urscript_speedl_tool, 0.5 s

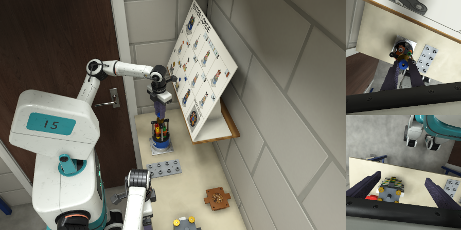R -98 992 436, 0 100 0, -25 0 97, 128. L -59 996 968, 0 100 0, 67 0 -74, 25. Base. Camera 1254, 0 72 70, 100 -1 0

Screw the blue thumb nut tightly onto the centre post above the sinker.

speedl(in_tool([0.000, 0.000, 0.000, 0.00, 0.00, 0.00]), a=5) # right
rq_move(0) # right
speedl(in_tool([0.000, -0.001, 0.024, 0.00, 0.00, 0.00]), a=5) # left
rq_move(255) # left
set_base([0.000, 0.000, 0.000])
